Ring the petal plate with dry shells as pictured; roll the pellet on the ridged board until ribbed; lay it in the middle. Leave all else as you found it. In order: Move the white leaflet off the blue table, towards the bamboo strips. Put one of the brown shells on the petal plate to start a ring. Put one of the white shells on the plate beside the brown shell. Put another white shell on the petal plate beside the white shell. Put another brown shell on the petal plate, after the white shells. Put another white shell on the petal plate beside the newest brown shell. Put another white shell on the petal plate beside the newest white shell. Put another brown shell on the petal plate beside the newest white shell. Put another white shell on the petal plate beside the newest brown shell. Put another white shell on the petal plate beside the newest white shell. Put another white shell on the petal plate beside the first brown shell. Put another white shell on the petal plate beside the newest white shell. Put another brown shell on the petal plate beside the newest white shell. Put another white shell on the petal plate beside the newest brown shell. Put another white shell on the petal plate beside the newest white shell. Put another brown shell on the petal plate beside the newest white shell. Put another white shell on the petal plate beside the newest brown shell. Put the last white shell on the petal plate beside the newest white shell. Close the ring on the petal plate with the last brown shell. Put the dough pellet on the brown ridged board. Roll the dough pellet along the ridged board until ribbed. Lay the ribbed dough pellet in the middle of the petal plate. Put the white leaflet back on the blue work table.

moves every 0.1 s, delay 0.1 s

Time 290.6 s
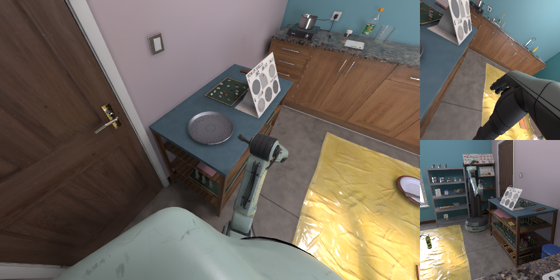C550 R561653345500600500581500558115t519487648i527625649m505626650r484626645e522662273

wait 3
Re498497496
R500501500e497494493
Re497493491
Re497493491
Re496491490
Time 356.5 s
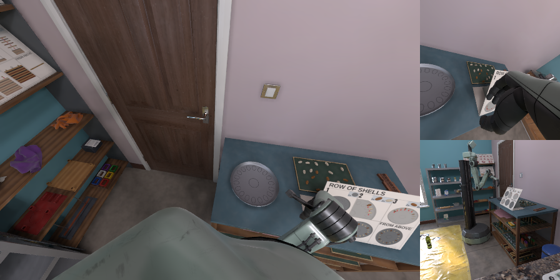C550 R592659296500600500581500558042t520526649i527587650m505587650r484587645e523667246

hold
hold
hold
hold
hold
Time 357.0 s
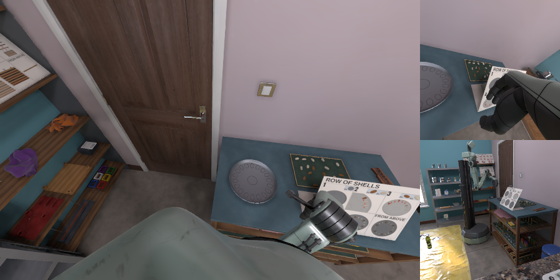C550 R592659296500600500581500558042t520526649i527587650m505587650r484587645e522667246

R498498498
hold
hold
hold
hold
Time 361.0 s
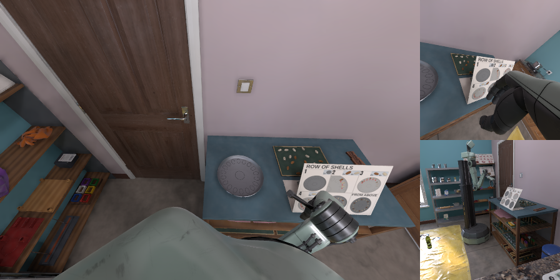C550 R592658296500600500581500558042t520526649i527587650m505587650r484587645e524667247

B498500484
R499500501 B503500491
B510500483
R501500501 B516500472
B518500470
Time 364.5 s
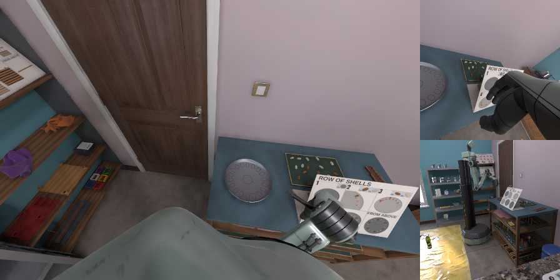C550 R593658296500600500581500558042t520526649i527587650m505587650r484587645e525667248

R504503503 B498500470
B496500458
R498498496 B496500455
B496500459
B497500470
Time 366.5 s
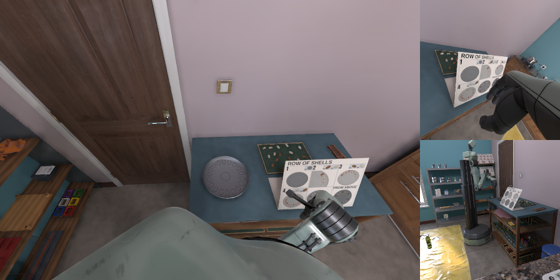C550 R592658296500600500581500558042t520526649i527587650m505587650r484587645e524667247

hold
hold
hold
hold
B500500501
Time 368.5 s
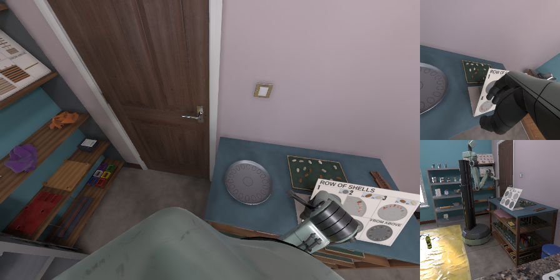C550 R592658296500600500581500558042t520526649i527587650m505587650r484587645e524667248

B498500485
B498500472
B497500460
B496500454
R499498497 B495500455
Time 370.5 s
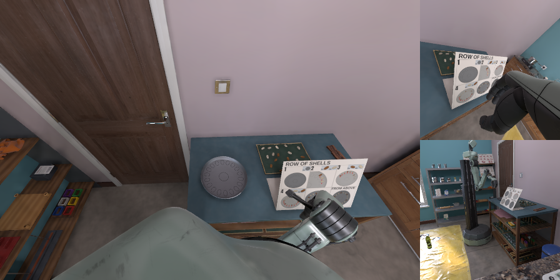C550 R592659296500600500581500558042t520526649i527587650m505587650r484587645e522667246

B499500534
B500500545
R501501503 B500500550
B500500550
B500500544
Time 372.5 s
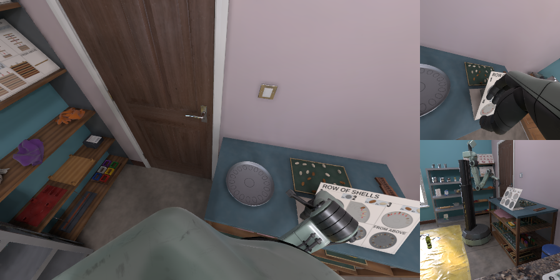C550 R593658296500600500581500558042t520526649i527587650m505587650r484587645e525667247

B497500473
R503501500 B495500460
B494500455
B493500457
B494500465
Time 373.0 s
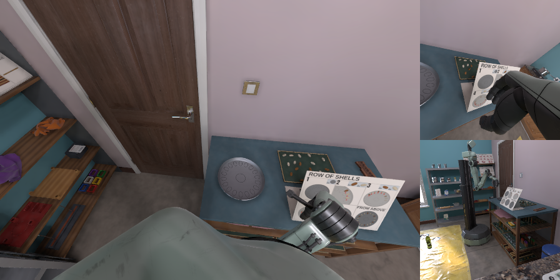C550 R592658296500600500581500558042t520526649i527587650m505587650r484587645e524667247

B497500479
B500500489
R501501502 B501500486
B501500475
B501500470
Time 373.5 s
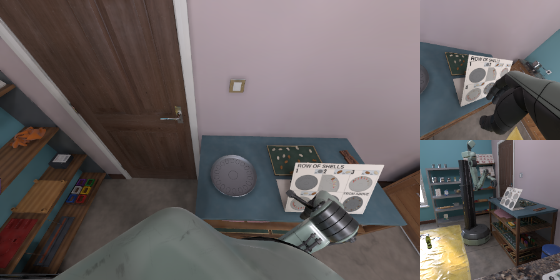C550 R592659296500600500581500558042t520526649i527587650m505587650r484587645e523667246

B501500476
B502500487
B506500489
B512500482
B514500479
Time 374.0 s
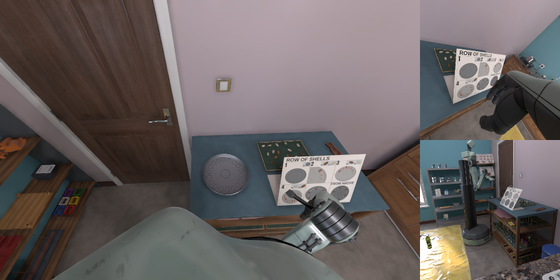C550 R593658296500600500581500558042t520526649i527587650m505587650r484587645e524667247

B510500486
B506500501
B508500515
B512500523
B510500519
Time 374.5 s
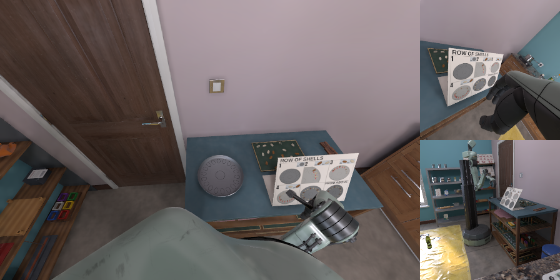C550 R593658296500600500581500558042t520526649i527587650m505587650r484587645e525667248

B504500511
B501500513
B500500526
R496498499 B499500539
B500500547
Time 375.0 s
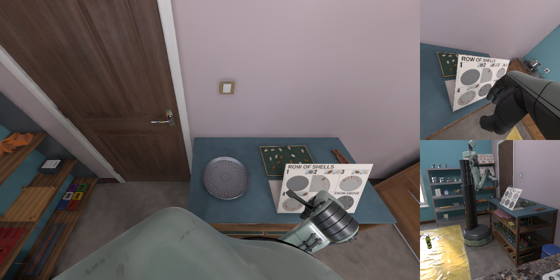C550 R592658296500600500581500558042t520526649i527587650m505587650r484587645e524667248

B500500550
B500500548
B500500540
B500500528
B500500513
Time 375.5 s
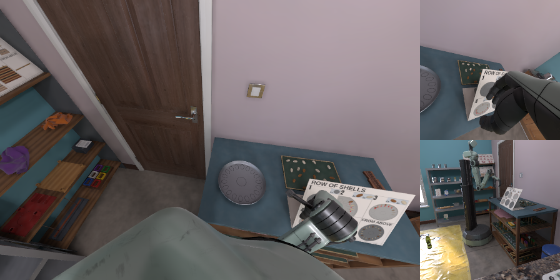C550 R592658296500600500581500558042t520526649i527587650m505587650r484587645e524667247

hold
R502501499
R501500499
hold
hold
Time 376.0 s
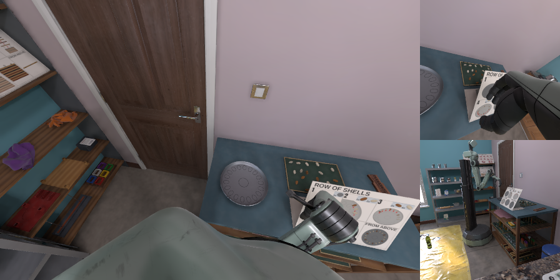C550 R592658296500600500581500558042t520526649i527587650m505587650r484587645e523667247

hold
hold
B498500502
B493500507
B488500512
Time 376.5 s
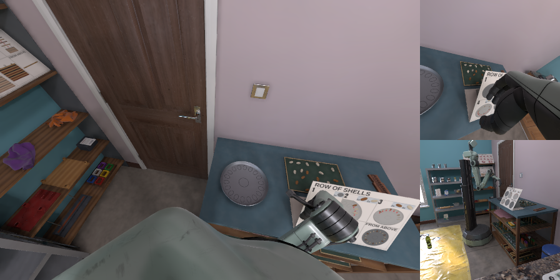C550 R592659296500600500581500558042t520526649i527587650m505587650r484587645e523667246

B490500510
B495500500
B497500485
B496500469
R502501499 B495500458
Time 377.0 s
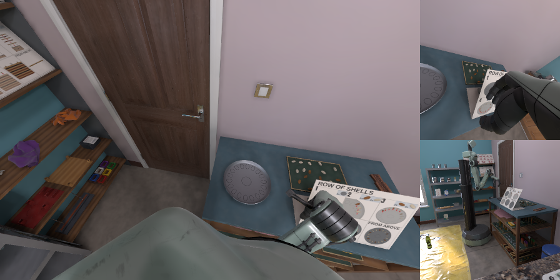C550 R592659296500600500581500558042t520526649i527587650m505587650r484587645e523667246

B494500454
B494500459
B495500471
B498500486
R500500503 B500500489
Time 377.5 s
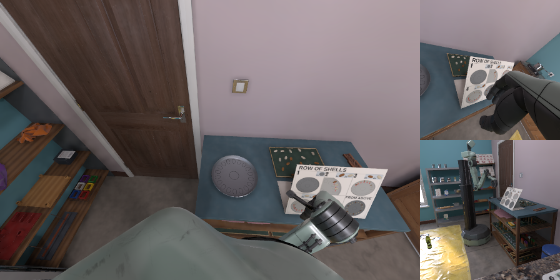C550 R592658296500600500581500558042t520526649i527587650m505587650r484587645e524667247

R500500502 B501500480
B501500471
B502500471
B501500482
B503500490
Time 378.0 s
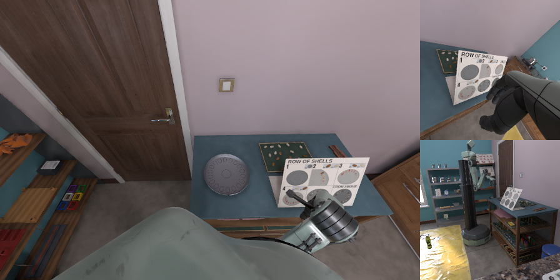C550 R592658296500600500581500558042t520526649i527587650m505587650r484587645e523667247

B509500486
B514500479
B512500482
B507500493
B507500508
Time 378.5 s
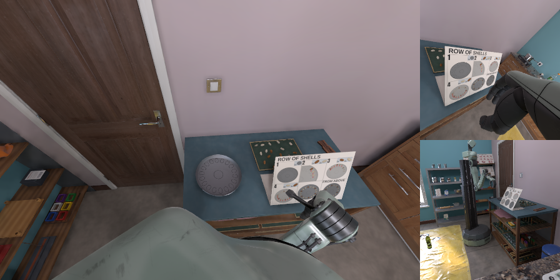C550 R592659296499600500581501558042t520526649i527587650m505587650r484587645e522667246

B510500520
B511500522
B507500514
B503500510
B500500519
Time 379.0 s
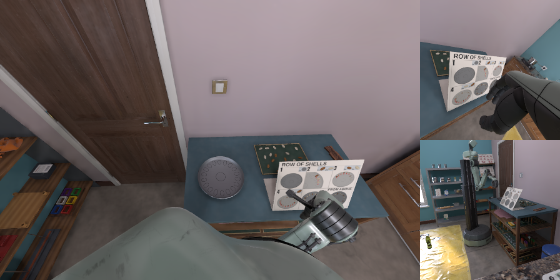C550 R592659296500600500581501558042t520526649i527587650m505587650r484587645e522667246

B499500533
R497499501 B500500544
B500500550
B500500551
B500500547
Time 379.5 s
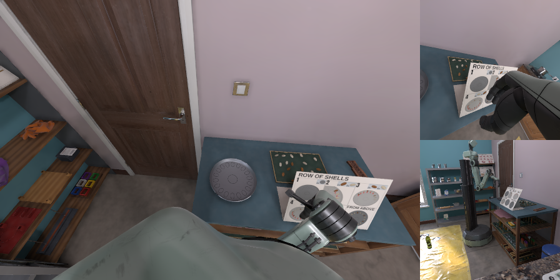C550 R592659296500600500581500558042t520526649i527587650m505587650r484587645e523667246

B500500537
B500500524
R501500499
hold
hold
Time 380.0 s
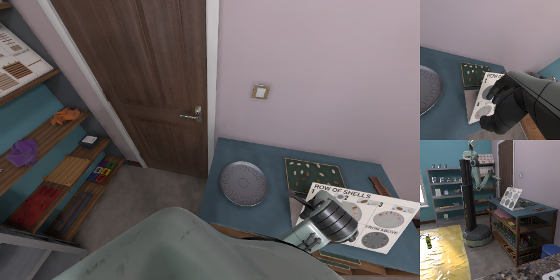C550 R592658296500600500581500558042t520526649i527587650m505587650r484587645e523667247

hold
hold
hold
hold
hold
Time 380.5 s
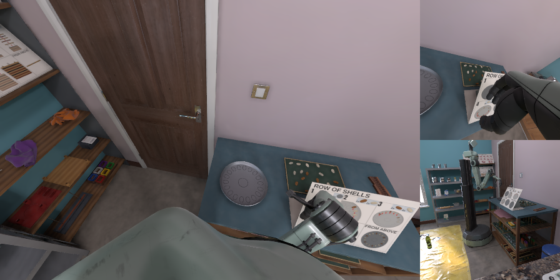C550 R592658296500600500581500558042t520526649i527587650m505587650r484587645e524667247

B497500495
B491500485
B486500477
B487500478
B493500487
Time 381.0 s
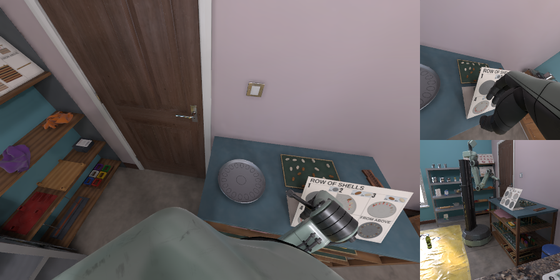C550 R592658296500600500581500558042t520526649i527587650m505587650r484587645e524667247

B498500488
B499500478
R502501501 B497500464
B496500457
B496500457
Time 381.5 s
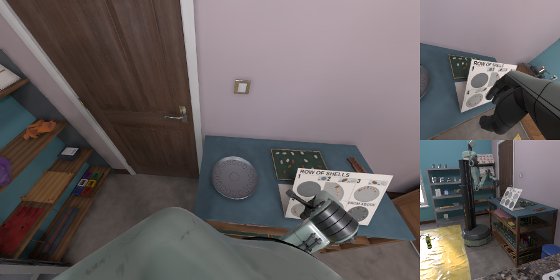C550 R592658296500600500581500558042t520526649i527587650m505587650r484587645e523667246

B496500464
B497500477
B501500489
R500500502 B507500488
B513500479
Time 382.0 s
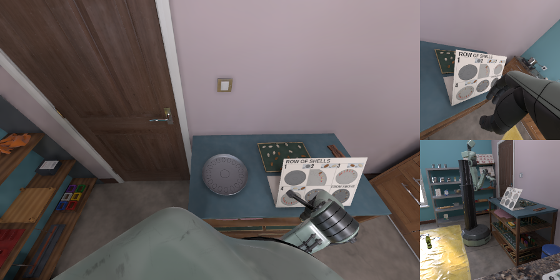C550 R592658296500600500581500558042t520526649i527587650m505587650r484587645e524667247

R502501500 B515500475
B511500482
B506500497
B507500513
B511500523
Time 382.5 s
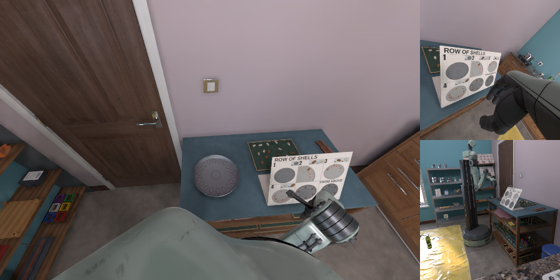C550 R592658296500600500581500558042t520526649i527587650m505587650r484587645e524667247

B511500521
B506500512
B501500512
B499500522
R495498498 B499500536
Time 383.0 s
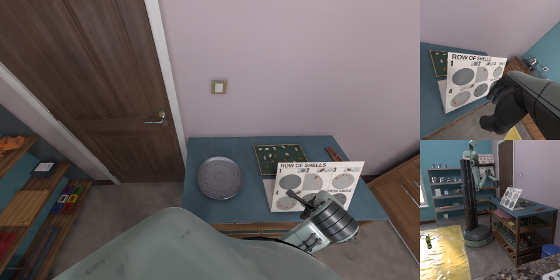C550 R592658296500600500581500558042t520526649i527587650m505587650r484587645e523667247

R498500502 B500500546
B500500551
B500500550
B500500543
B500500532
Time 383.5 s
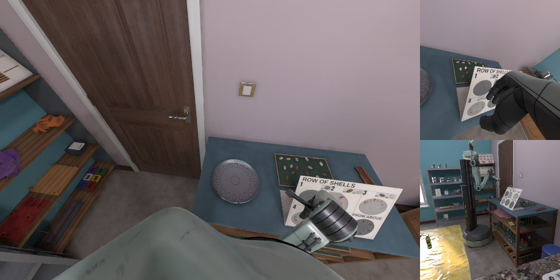C550 R592659296500600500581500558042t520526649i527587650m505587650r484587645e523667247

B500500518
R502500499 B498500502
B492500486
B486500477
B486500479
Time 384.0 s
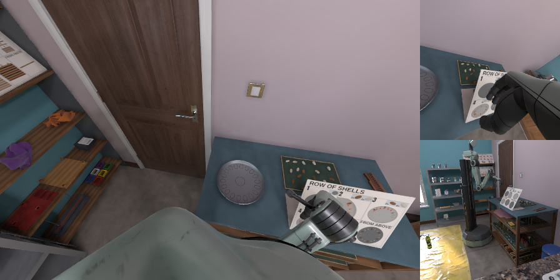C550 R592659296500600500581501558042t520526649i527587650m505587650r484587645e523667246

hold
hold
hold
hold
hold
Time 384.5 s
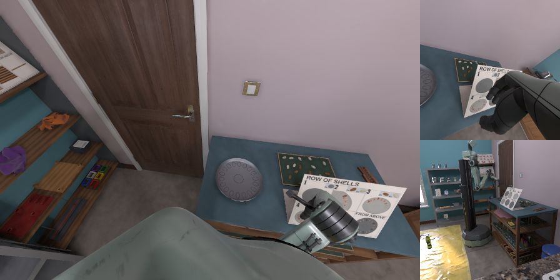C550 R592659296500600500581500558042t520526649i527587650m505587650r484587645e522667246

hold
hold
hold
hold
B500500495
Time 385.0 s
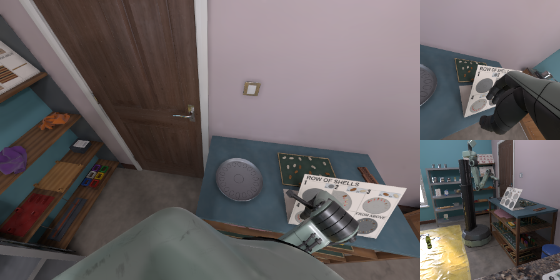C550 R592659296500600500581500558042t520526649i527587650m505587650r484587645e523667246

B499500483
B498500468
B497500458
R501500499 B497500454
B498500458
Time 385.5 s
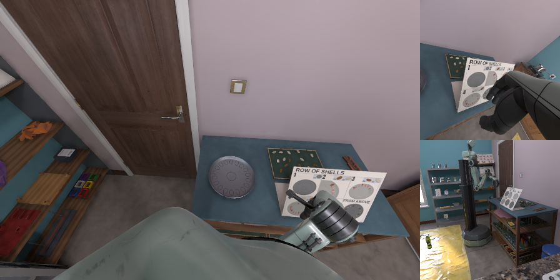C550 R592658296500600500581500558042t520526649i527587650m505587650r484587645e523667247

B498500468
B499500484
R499500501 B503500491
B509500484
B514500475
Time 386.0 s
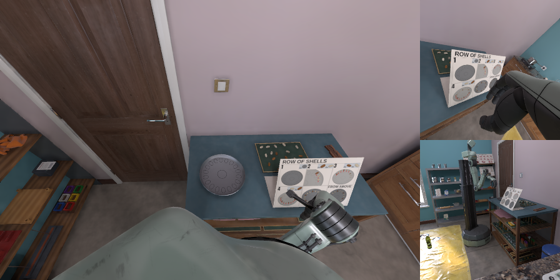C550 R593658296500600500581500558042t520526649i527587650m505587650r484587645e524667247

B514500476
B508500487
B505500503
B508500517
B512500523
